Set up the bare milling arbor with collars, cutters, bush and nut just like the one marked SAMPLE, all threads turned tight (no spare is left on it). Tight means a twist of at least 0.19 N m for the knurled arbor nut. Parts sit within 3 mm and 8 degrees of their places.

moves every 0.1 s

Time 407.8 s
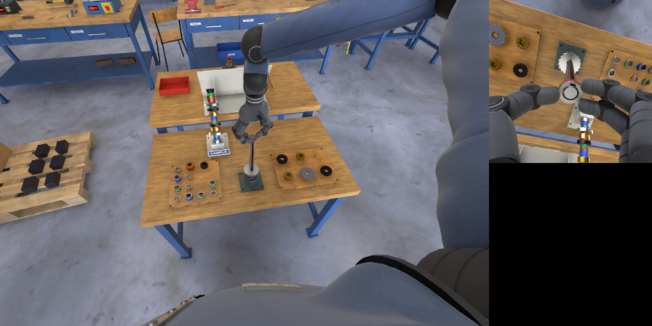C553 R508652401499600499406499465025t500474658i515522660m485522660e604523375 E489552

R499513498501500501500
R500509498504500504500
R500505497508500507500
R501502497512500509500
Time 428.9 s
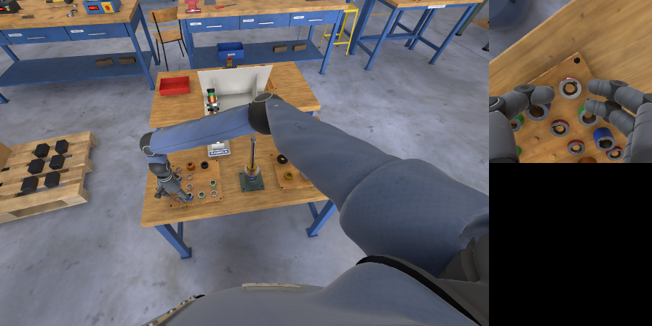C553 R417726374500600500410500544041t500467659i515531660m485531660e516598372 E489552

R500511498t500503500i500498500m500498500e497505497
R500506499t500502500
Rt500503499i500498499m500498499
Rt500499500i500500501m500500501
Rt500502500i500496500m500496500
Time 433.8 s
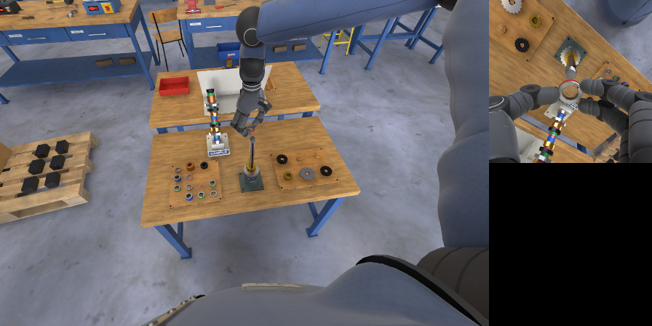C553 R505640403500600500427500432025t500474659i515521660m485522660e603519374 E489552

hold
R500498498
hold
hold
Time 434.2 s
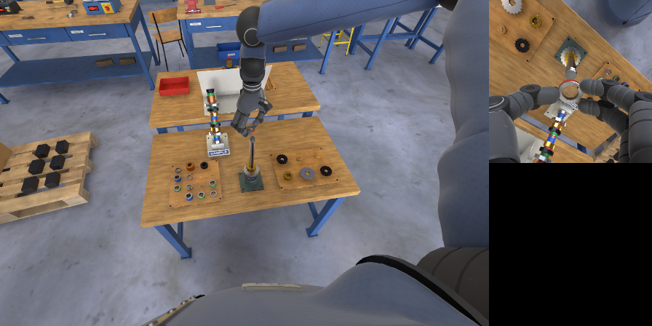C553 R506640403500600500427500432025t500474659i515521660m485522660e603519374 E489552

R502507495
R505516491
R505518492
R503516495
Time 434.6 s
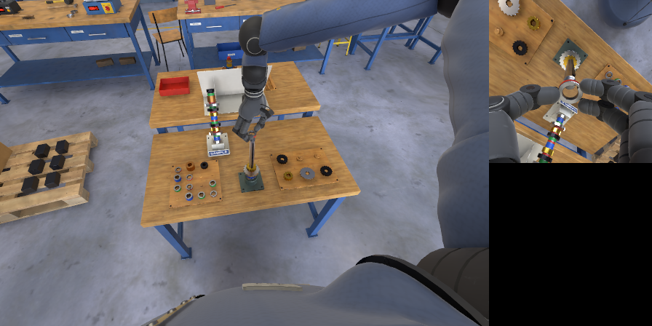C553 R507646401500600500427500432025t500474659i515521660m485522660e604522375 E489552

R501515497
R499513499e501507501
R498512499500499501500
R499512498
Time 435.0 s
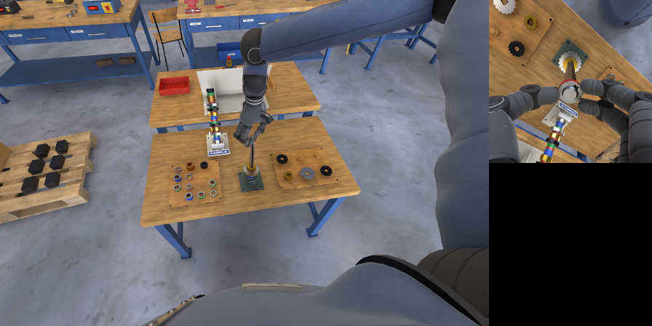C553 R508652401500600500427500431025t500474658i515521660m485521660e604525375 E489552

R500511498503500505500
R500507497505501510500
R501501496507500514500m500498500
R501499496509500516500
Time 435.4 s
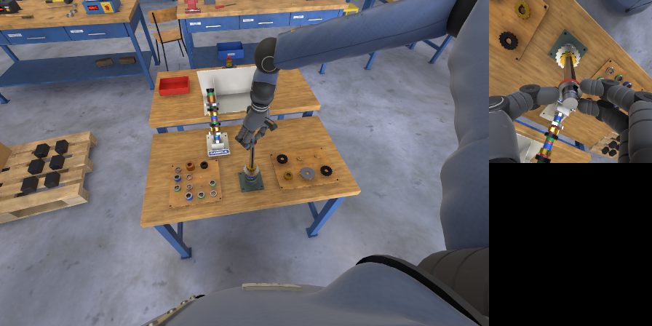C553 R508656401490599505427496431025t500474659i515521660m485520660e617531370 E489552

R501499496509500517500
R500499496509500517500
R500500496509500517500e551525467
R500499497508500516500m500498499
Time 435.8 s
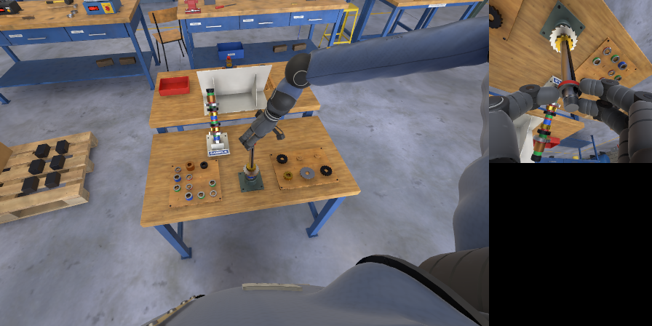C553 R508657401464591520430488430024t500474659i515521660m485519660e637541359 E489552

R499499497506500512500
R499499497504500507500m500499499
R498500498500500501500
R497503498497500497500
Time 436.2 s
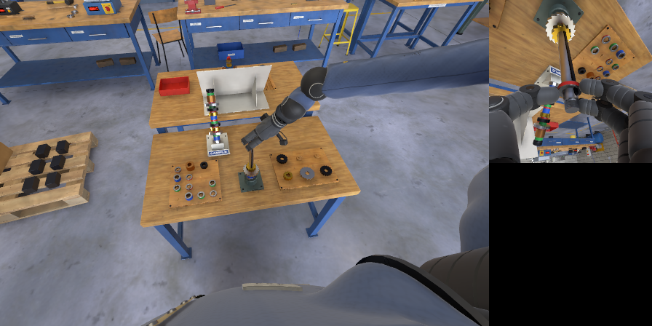C553 R508657401456586525431485429024t500474659i515520660m485519660e644546353 E489552

R497515498497500496500
R497529498498500496500
R498539498e491518508
R498543498e493522505
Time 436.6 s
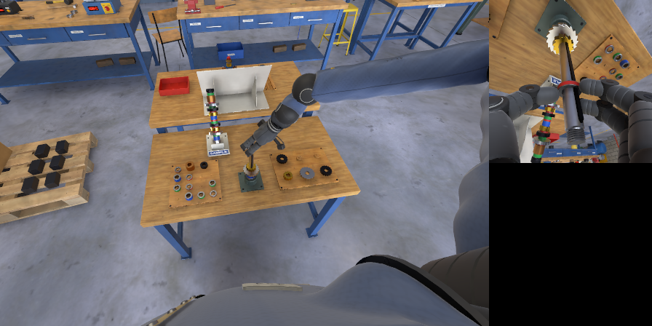C553 R508669401460589522430486430024t500474659i515521660m485520660e639550358 E489552

R499544498e495526503
R499543498e495527502
R498540498e495525502
R498535498e496523501
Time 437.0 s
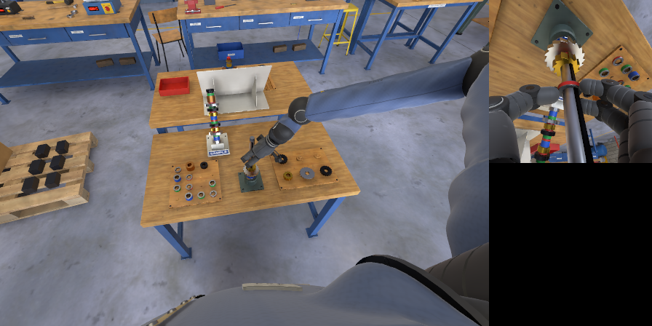C553 R508688401460589522430486429024t500474659i515521660m485520660e636560359 E489552

R498526498e498517500
R498516498e498511500
R498507498e499506500
hold
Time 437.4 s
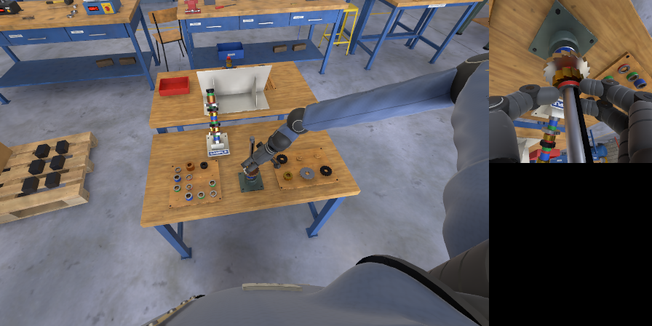C553 R508696401460589522430486429024t500474659i515521660m485520660e634565360 E489552

hold
hold
Rt500502500i500499500m500499500
Rt500499500i500499500m500499500
Rt500498500i500502500m500502500
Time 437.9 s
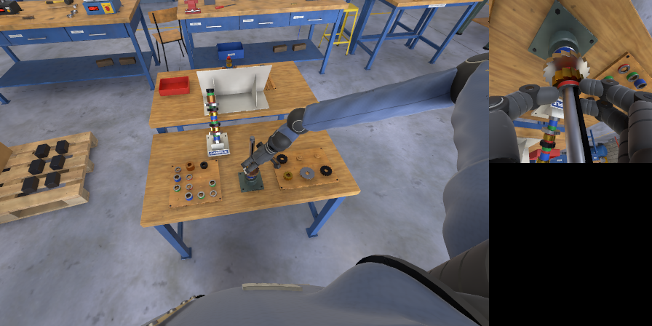C553 R508696401460589522430486430025t500473659i515520660m485520660e634565360 E489552

Rt500497500i500504500m500503500
Rt500496500i500505500m500505500
Ri500506500m500507500
Rt500499500
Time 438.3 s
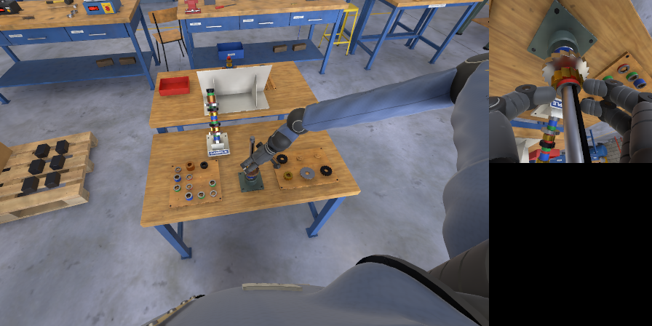C553 R508696400460589522430486430035t500469659i515526660m485525660e634565360 E489552

Rt500501500
hold
hold
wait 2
R508496491t500497500i500503500m500503500
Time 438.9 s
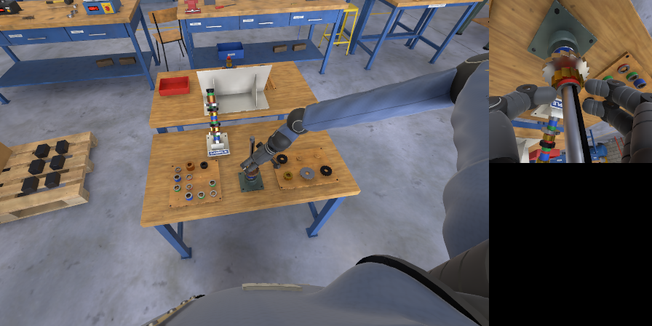C553 R508696400460589522430486429035t500470659i515528660m485528660e634565360 E489552

R518493483i500504500m500504500
R531494477500500499500t500492504i500511508m500512508
R540498476499499498500t500489513i500517518m500517518e531492475
R546503483497498496500t500487516i500514516
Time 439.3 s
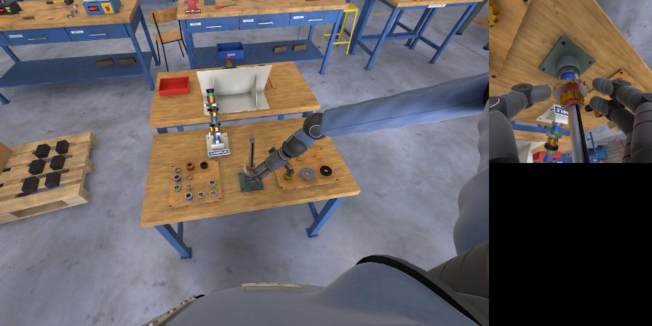C553 R523695391462590521431487429062t500460668i515544673m485544673e646563351 E489552

R549506494497497494500
R551509503496497493500
R551509510496497492500t500498502e513492488
R550509516496497492500t500500499e506489495
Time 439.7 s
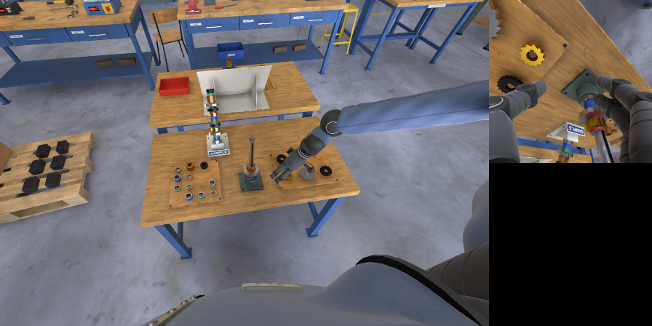C552 R544699392469594515433489427072t500453677i515547678m485547678e654559343 E489552

R548509519496497491500t500499500
R548509520497497491500
R548509521497497491500e497496503
R548508521497497491500e497500503
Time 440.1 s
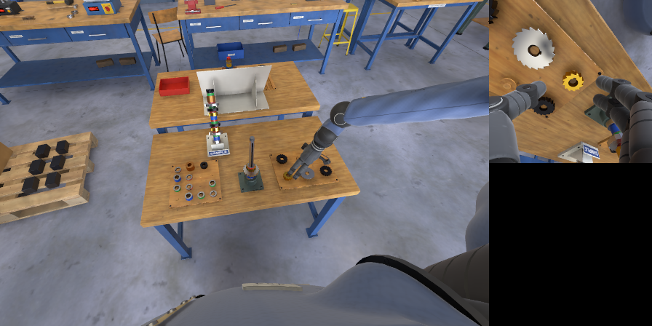C553 R569705402481598507436493424073t500452677i515547678m485547678e656557342 E489552

R548508521497497490500e498506502
R549509518497497491500
R549507517497497491500
R549505514498497492500
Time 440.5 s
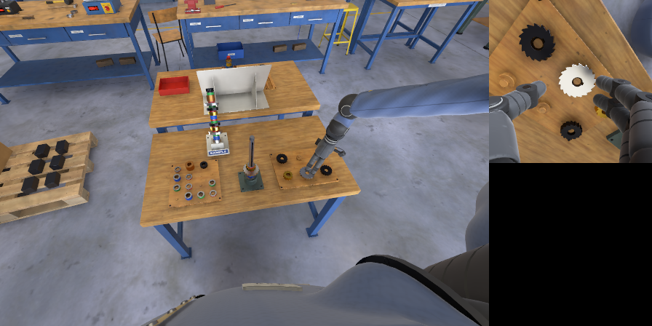C553 R588707408491600502438496421073t500452677i515547678m485547678e655556342 E489552

R548505510499498493500
R540504505499498494500
R530502502499499495500e503508495
R515500500
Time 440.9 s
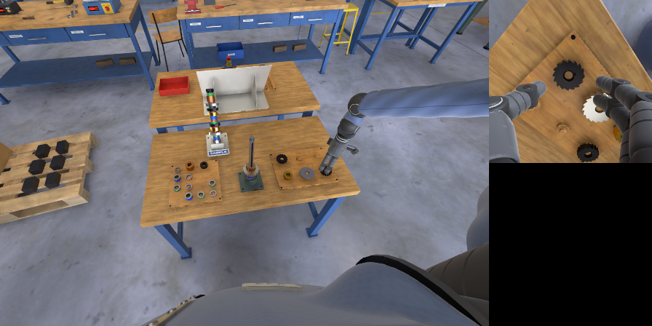C553 R608711411499600500440499420073t500452677i515547678m485547678e657559339 E489552

hold
hold
R499498499
R500500499
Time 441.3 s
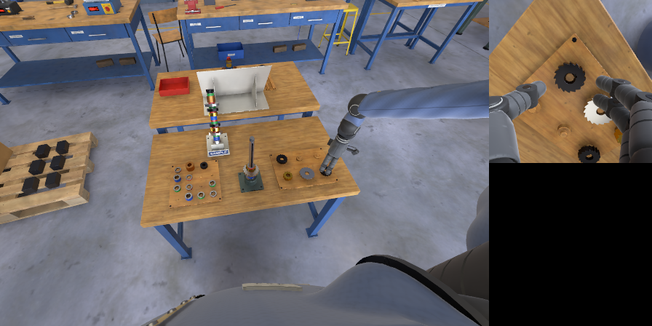C553 R608711411500600500440500420073t500452677i515547678m485547678e658560339 E489552

R500507499501499500500
R500514499
R500518498
R499517499t500503496i500497496m500497496
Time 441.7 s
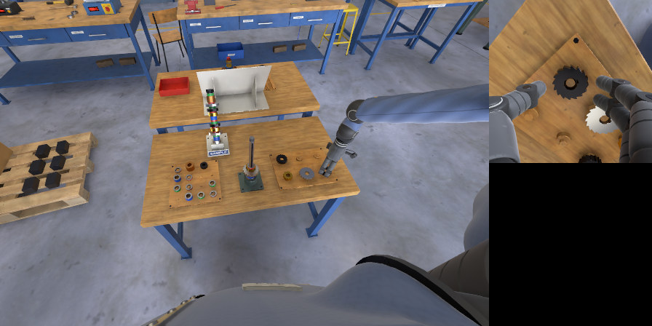C553 R608717411500600500441500419073t500452677i515547678m485547678e656563340 E489552

R499514499t500504500i500497500m500497500
R499511499t500503496i500497496m500497496
R499508498t500501500i500499500m500499500
R500505498t500504499i500497499m500496499
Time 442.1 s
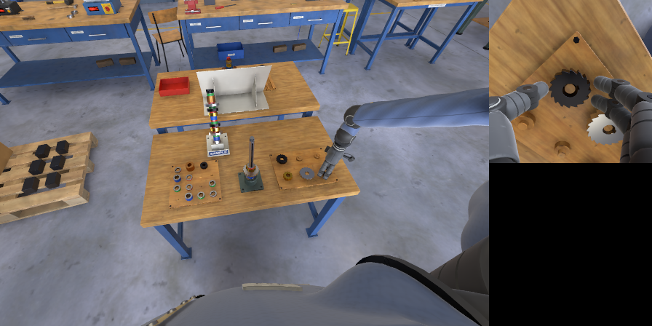C553 R608723411500600500441500419065t500456674i515543675m485543675e655566341 E489552

R500503499t500503494i500497493m500496493
Rt500502493m500497493
R499499499t500496501i500498493m500498493
Rt500501502i500501503m500501503
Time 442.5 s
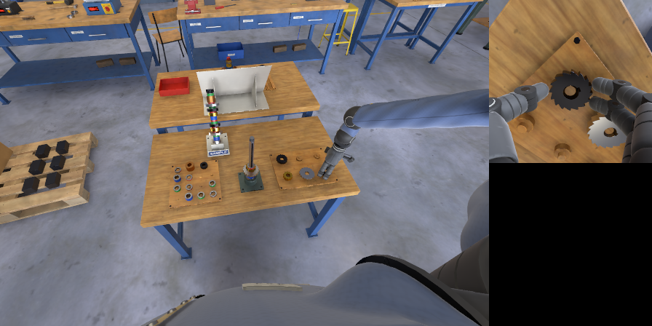C553 R609724411500600500441500419060t500457669i515539668m485539668e654567342 E489552

R499498499500500499500t500509498i500496501m500496501
Rt500515494i500492500m500493500
Ri500492497m500492497
Rt500509497
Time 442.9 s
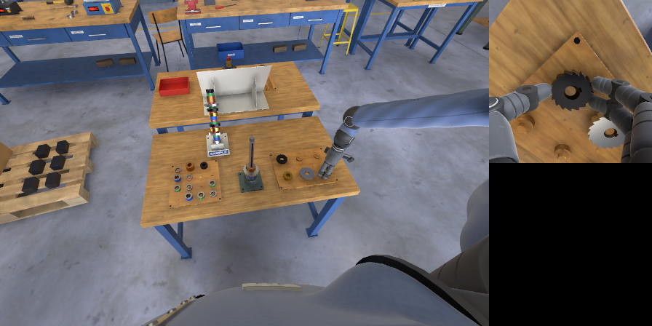C553 R609725411501600500441501419054t500461669i515539670m485538670e654567342 E489552

Rt500508497i500492498
hold
Ri500492498
hold
hold
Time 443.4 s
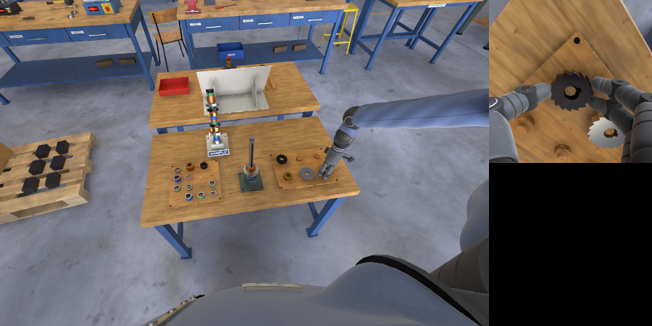C553 R609725411501600500441501419055t500461669i515538670m485538670e654567342 E489552

hold
hold
R499497500
hold
R499497499
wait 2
R498489499
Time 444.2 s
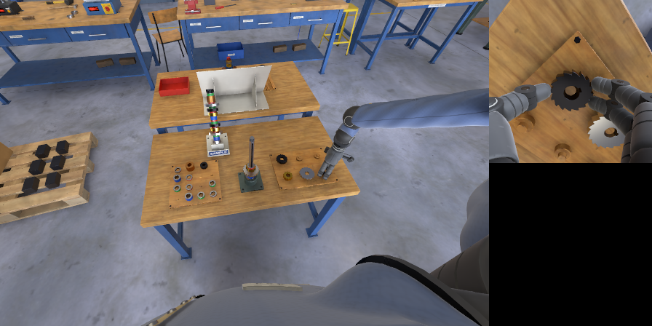C553 R608724411501600500441501419055t500461669i515538670m485538670e654567342 E489552

R495480499
R485472498500499500500e501488501
R475466497500498500500e499486503
R467461498500498500500e496486506
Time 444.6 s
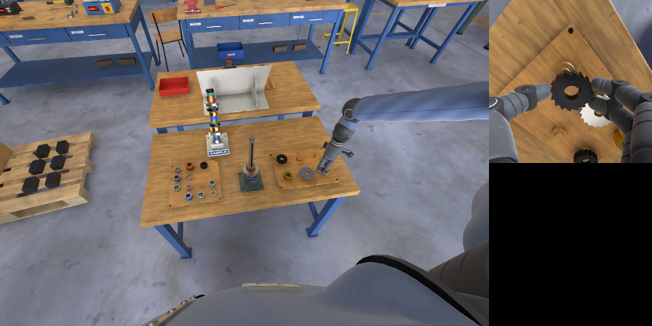C553 R602713411500600501443501418055t500461669i515538670m485537669e655561342 E489552

R462460497500497500500e492486510
R459460497499496500500e489486513
R460460497499496500500
R459460497499496500500
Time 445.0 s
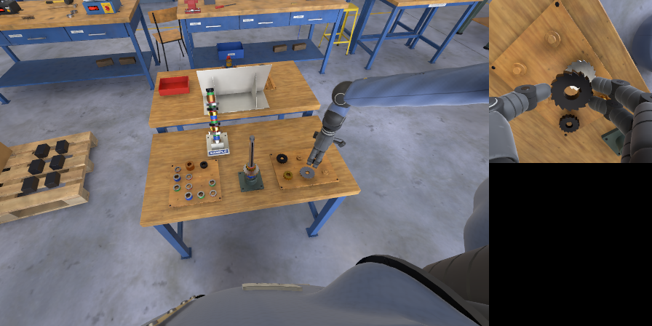C553 R585695411500600501447501415055t500461669i515538670m485537669e652553345 E489552

R459460496499496500500
R459460496499496499500
R459460497499496499500e480482518
R459461497499496500500
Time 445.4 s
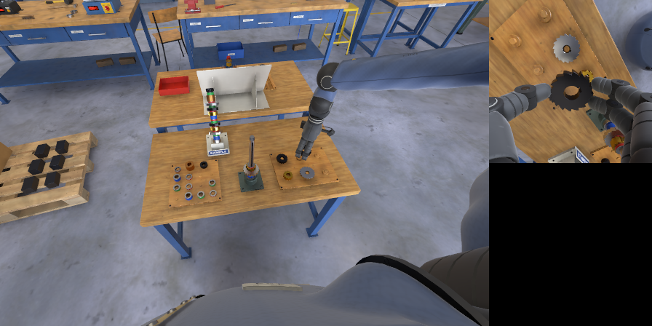C553 R568679410501600501452501412055t500461669i515538670m485537669e646546352 E489552

R458460496499495500500i500492497m500493497
R460461496499495500500
R459461496500496500500
R458461495500496500500e476481516
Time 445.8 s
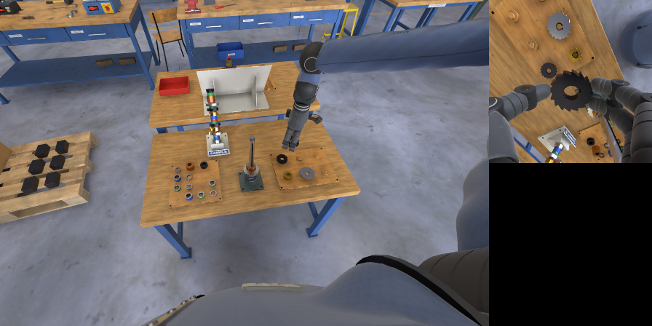C553 R550662409500600501458501409054t500461669i515538669m485537668e637539358 E489552

R458462494499495500500e472478517
R456463495499495500500e467466517
R455467493499496500500e465465516
R454471492500496499500t500510496i500493497e462464515
